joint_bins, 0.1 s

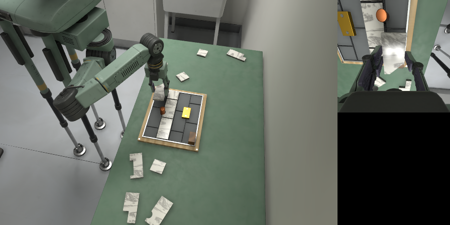R joints 74 100 -60 137 -65 98 -37, 531 -10 87, 9 3 -100, -96 -24 -10, 49. Torso joints 591. Base. Camera 900 -680 942, -26 54 -80, 90 44 0

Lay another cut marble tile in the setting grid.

129 124 121 132 121 125 129 86 128 128 128 128
